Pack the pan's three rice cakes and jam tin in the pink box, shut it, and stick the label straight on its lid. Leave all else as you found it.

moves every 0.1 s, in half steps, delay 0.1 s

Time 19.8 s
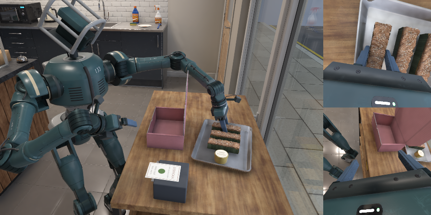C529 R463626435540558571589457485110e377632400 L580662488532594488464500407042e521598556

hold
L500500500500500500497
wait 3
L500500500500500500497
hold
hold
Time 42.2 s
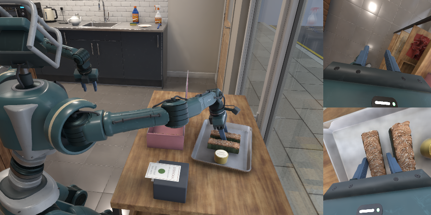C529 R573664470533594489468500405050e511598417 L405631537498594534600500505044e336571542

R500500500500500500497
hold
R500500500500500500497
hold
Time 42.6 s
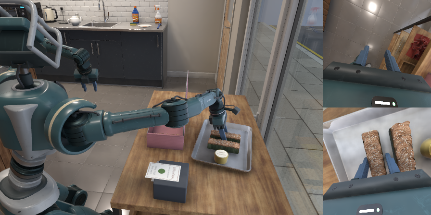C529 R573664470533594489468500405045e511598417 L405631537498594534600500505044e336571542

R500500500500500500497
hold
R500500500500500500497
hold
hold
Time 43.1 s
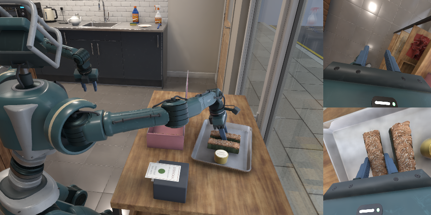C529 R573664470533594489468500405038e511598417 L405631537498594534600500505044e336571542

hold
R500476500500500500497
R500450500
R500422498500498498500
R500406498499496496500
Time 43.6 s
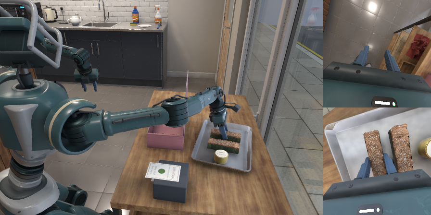C529 R573660470532594489468500405036e511597416 L405631537498594534600500505044e336571542

R498392498499494494497e494452489
R494386499497492492496e490448489
R486384502496492490508e488450490
R481386505496492490508e486454490
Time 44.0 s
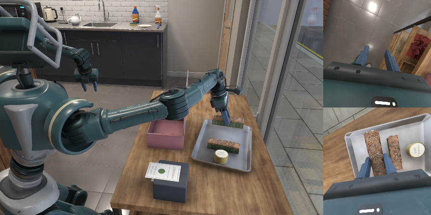C529 R573639470537592489472500404034e510588414 L405631537498594534600500505044e336571542

R475386510498490490500
R469388511498490490500
R462392514498490490500
R454396517496490488500
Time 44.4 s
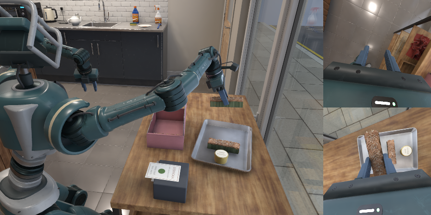C529 R568615471544589491478500402034e507578412 L405631537498594534600500505044e336571542

R447400523496488490500e477452506
R439406526498488490500
R430414529499488492500
R422424531499488492500
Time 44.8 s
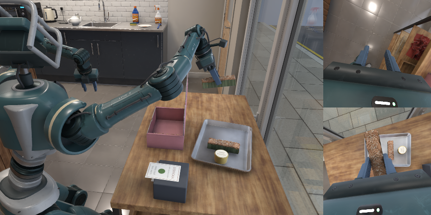C529 R557594476551586493487500401034e503569413 L405631537498594534600500505044e336571542

R414436534499488494500
R406446535501490496500e474464514
R399464537500492498500e472464515
R393482537500492498500e470462513
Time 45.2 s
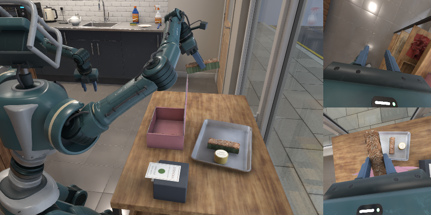C529 R540580483555583497495500400034e498562415 L405631537498594534600500505044e336571542

R394508535500492500500e473468510
R397530529501494504500e475472506
R404554519499498508500e485486506
R415574512500500510500e499500506
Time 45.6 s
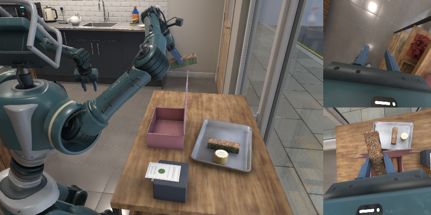C529 R518581490556583500500500400034e493555418 L405631537498594534600500505044e336571542

R429592501500502512500e512514502
R446602492500504514500e520524499
R461608484500506514500e525532494
R472608478500508514500e529536491
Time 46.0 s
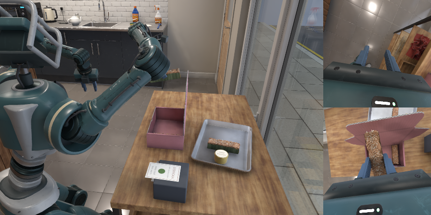C529 R503599490549587499499500400034e494557418 L405631537498594534600500505044e336571542

R481610473500508514500e530538487
R489610469500508512500e534544482
R497606466502508512500e535554480
R499598466502508512500e531552479
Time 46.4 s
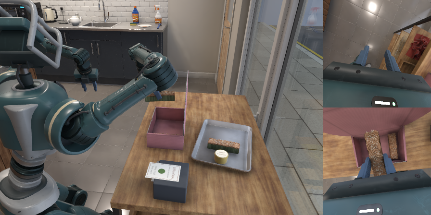C529 R498622485541591497493500400034e500565416 L405631537498594534600500505044e336571542

R500576474502506510500
R501550482499504506500
R501524492
R500508498500502502500
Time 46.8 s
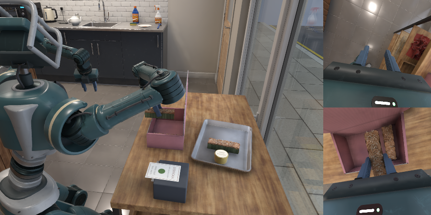C529 R498638479534594496488500401034e505574412 L405631537498594534600500505044e336571542

hold
hold
R522504497
R540514496500500498500
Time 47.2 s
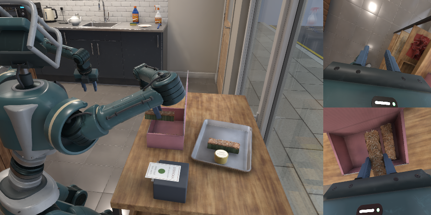C529 R498639479533594496487500401034e506574412 L405631537498594534600500505044e336571542

R546534495
R540550498
R526562498e508522501
R510568500e506520511
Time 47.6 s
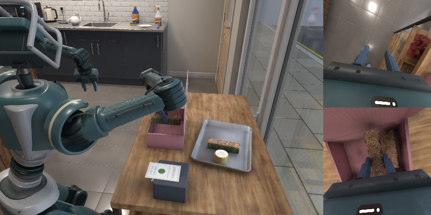C529 R506646478534594496487500401034e508579410 L405631537498594534600500505044e336571542

R500566500e505518515
R498560500e505520515
R498546500e504520514
R500534500500500500510
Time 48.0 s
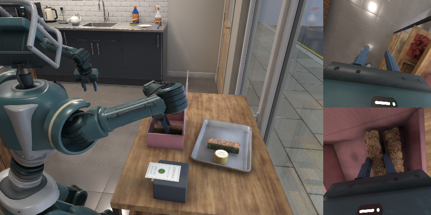C529 R507659478534594496487500401034e509583412 L405631537498594534600500505044e336571542

R500518500
hold
hold
hold
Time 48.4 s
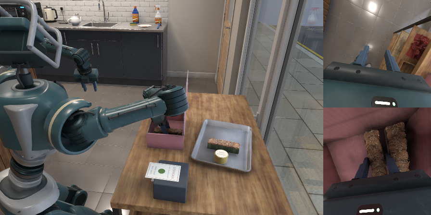C529 R507664478534594496487500401043e509585413 L405631537498594534600500505044e336571542

R500500500
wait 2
R500476500
R500450500
R498426500
R497414496
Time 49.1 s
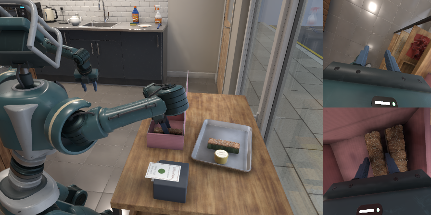C529 R507659478534594496487500401044e509583412 L405631537498594534600500505044e336571542

R497400494500498500500e486458478
R497392492500496498500
R499388492499494496500
R503388491499492496510
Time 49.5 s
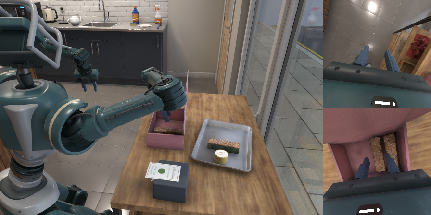C529 R507639477535594496489500401044e507576407 L405631537498594534600500505044e336571542

R507388491500492498500
R511388490499492496500e481464483
R517390489499492496500e479462485
R525392490499492496500
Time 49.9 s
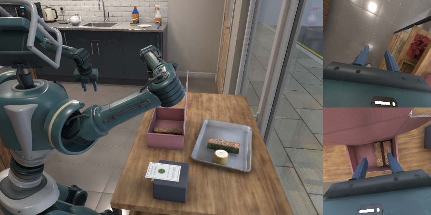C529 R508616475537593498495500400054e504569403 L405631537498594534600500505044e336571542

R539396488499492496500
R550404486499492496500
R570424485499494496500
R588452482e497496494
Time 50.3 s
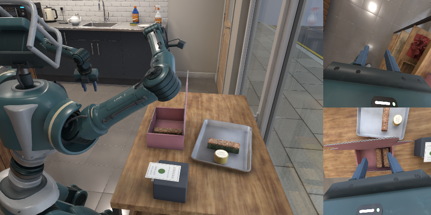C529 R515594473539592501501500400054e501564401 L405631537498594534600500505044e336571542

R600496480500504498500e507510491
R598534478500508498500e514524488
R590564478500510500500e520536487
R578580479500512502500e520540487
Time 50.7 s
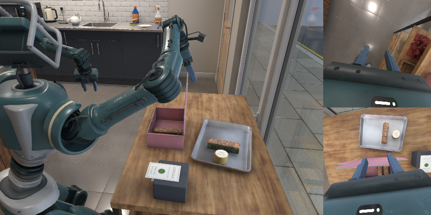C529 R534591469540592500499500400054e502566399 L405631537498594534600500505044e336571542

R568590479500514502500e518540487
R560594480500514502500
R553598479500514502500
R547600478500516502500
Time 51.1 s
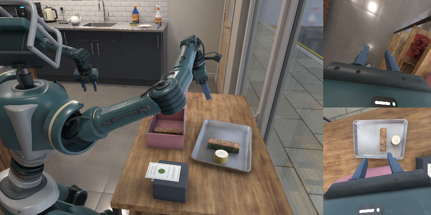C529 R549609465538592496490500400054e506574397 L405631537498594534600500505044e336571542

R541602477500516502500
R535602478501516504500e512534496
R531600479503516504500e510530496
R525594480502516502500
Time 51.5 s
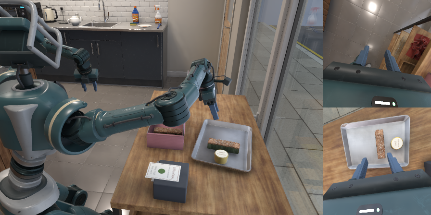C529 R558630460535593492479499402054e509583395 L405631537498594534600500505044e336571542

R518576483500512502500
R511550490500508502500e506528499
R505524495
hold
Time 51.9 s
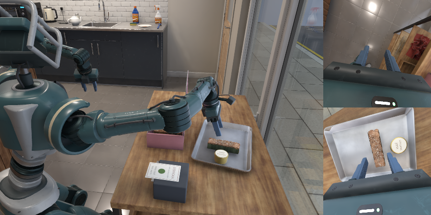C529 R561646456533594490470500405054e510589395 L405631537498594534600500505044e336571542

R500500500
hold
R500504500
R506522497
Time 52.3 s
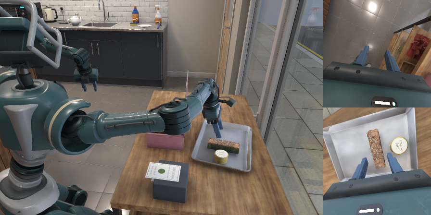C529 R562647456533594490470500405054e510590395 L405631537498594534600500505044e336571542

R514542496500498500500
R521560493
R523564492
R519556495
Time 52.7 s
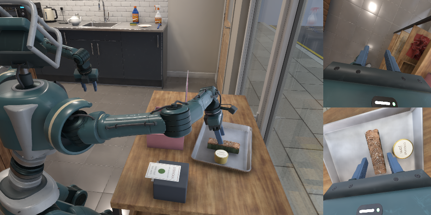C529 R565657455532594490470500404054e511592395 L405631537498594534600500505044e336571542

R516540497
R508522499
hold
hold
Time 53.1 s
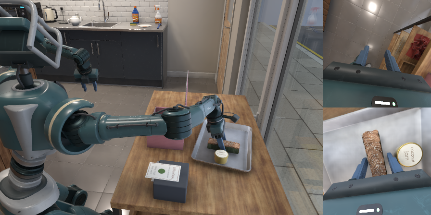C529 R567664454532594490470500404054e512596397 L405631537498594534600500505044e336571542

R500498500500500500497
R500500500500500500496
hold
R500500500500500500497
hold
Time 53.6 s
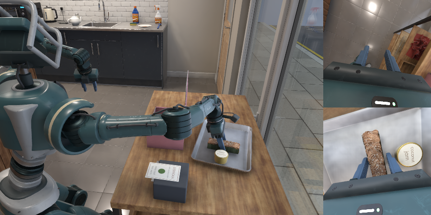C529 R567664454533594490471500404050e512596397 L405631537498594534600500505044e336571542

R500500500500500500497
hold
R500500500500500500497
hold
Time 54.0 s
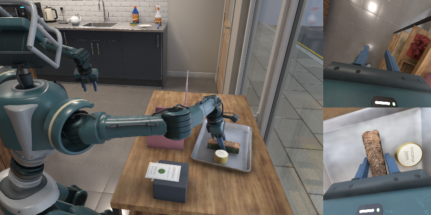C529 R567664454533594490471500404044e512596397 L405631537498594534600500505044e336571542

R500500500500500500497
hold
hold
R500500500500500500497
hold
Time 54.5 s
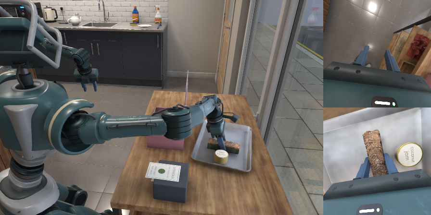C529 R567664454533594490471500404038e512596397 L405631537498594534600500505044e336571542

hold
hold
R500476500500500500497
R500448500500498500500
R499418504499496496500e495470493
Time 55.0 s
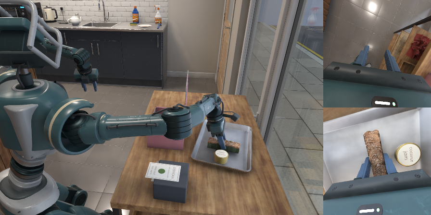C529 R567661454532594490471500404036e512595397 L405631537498594534600500505044e336571542

R497404507498494490500e492464491
R494390513495488483500
R489386518495484479500
R483384523494482477497
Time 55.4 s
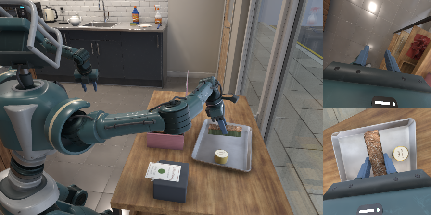C529 R567641456541591490477500403035e510589395 L405631537498594534600500505044e336571542

R477384522496482474496
R471386523496482474508e489462494
R467386523496482476508e487460496
R463388524498482478500e486460500
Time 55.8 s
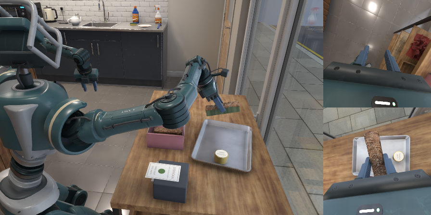C529 R562617461558581494490500400034e508582393 L405631537498594534600500505044e336571542

R459392525499484480500
R453394524501486480500
R445396525501486482500
R439400524501486484500
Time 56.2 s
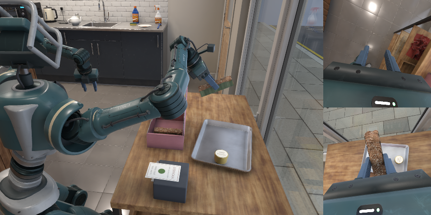C529 R553594466569572501502500400034e505574393 L405631537498594534600500505044e336571542

R433404527500488486500e478454514
R426414528500490488500e475450518
R416424530500492490500e475452522
R403444530501494496500e474456528
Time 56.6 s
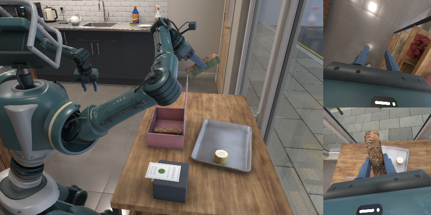C529 R538575472576565508510500401033e501566396 L405631537498594534600500505044e336571542

R398470533500498502500e473460537
R400510534498502511500e472462539
R406546535497506517500e474468539
R424580530498510523500e481478533
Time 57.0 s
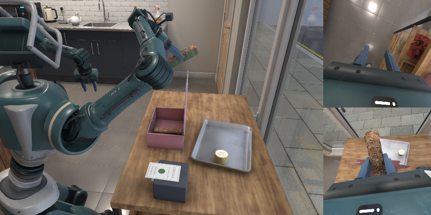C529 R518572479574567508511500401033e496557403 L405631537498594534600500505044e336571542

R442600528498512525500e491490532
R457612525500512526500e505508532
R467616522500512526500e517524532
R475618520500510524500e522532533
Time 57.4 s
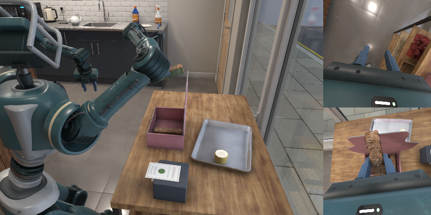C529 R506593484562579501502500400033e493554411 L405631537498594534600500505044e336571542

R481618519500510524500e523536533
R485618521502512524500e523542531
R489616520502512524500e529554530
R491612518502510522500
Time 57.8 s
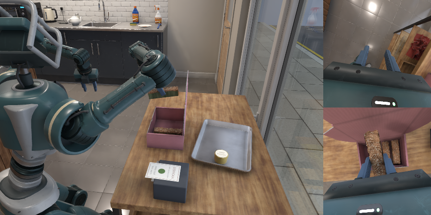C529 R502618488547588497494500400034e498562417 L405631537498594534600500505044e336571542

R492602515501508520500
R494578513502506514500
R497554509502506510500
R499526504
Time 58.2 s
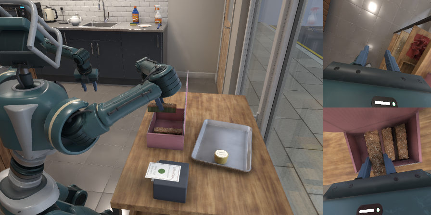C529 R501637491535593496488500401034e503572422 L405631537498594534600500505044e336571542

hold
hold
hold
hold
R520506499
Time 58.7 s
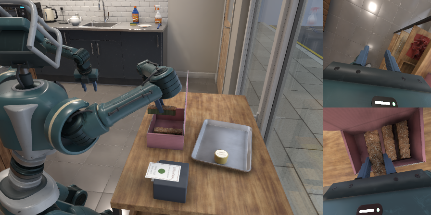C529 R501639491534594495487500401033e504574423 L405631537498594534600500505044e336571542

R538516496
R541534493e510516488
R534550495e509518494
R520562499e509524503
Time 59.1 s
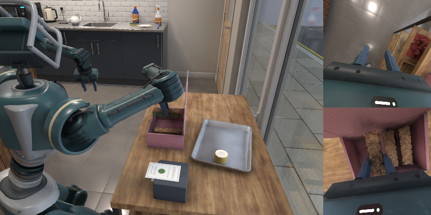C529 R507644490534594495487500401033e505577421 L405631537498594534600500505044e336571542

R508568501e508528509
R500564500e506526511
R498558500e504522512
R500544500
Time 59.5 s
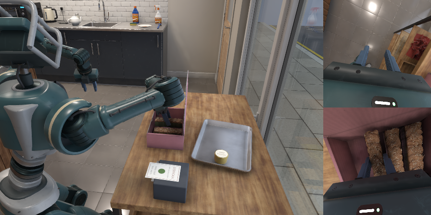C529 R509658490534594495487500401034e507582423 L405631537498594534600500505044e336571542

R500532500500500500510
R500516500
hold
hold
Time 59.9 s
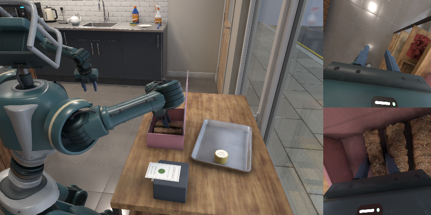C529 R509664490534594495487500401043e507585425 L405631537498594534600500505044e336571542

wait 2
R500478500
R500452498
R499428496500498500500
R498416490500496498500e494460473
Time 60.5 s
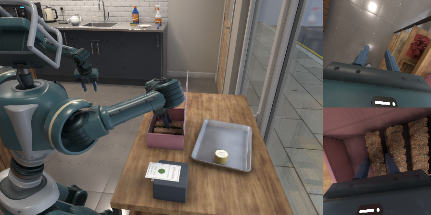C529 R509659490534594495487500401044e507583424 L405631537498594534600500505044e336571542

R496410472499490496500
R495406454499482494500
R496410440501478492500
R499412433500474490530
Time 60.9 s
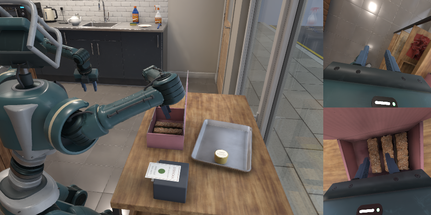C529 R508641485537593498495500400044e506576414 L405631537498594534600500505044e336571542

R503416429498472490500e495488406
R506418426498472490500
R512422423500472490500
R518426422502470489500
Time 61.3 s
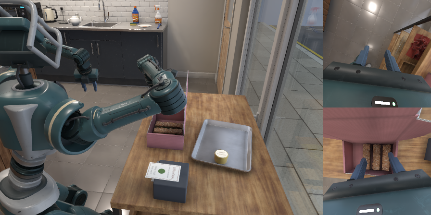C529 R508623471542590506515500401064e505574395 L405631537498594534600500505044e336571542

R527430419503470491500
R535438417501470492500
R548452417501470492500
R562468419501472494500
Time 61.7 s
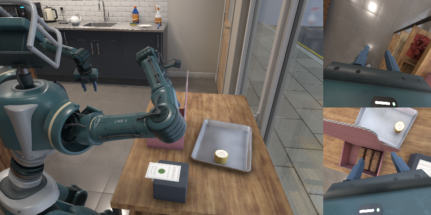C529 R513608454545587518536501407074e503584375 L405631537498594534600500505044e336571542

R573494425500476498500
R581518434498480500500
R583544450496488503500
R583564462495494505500
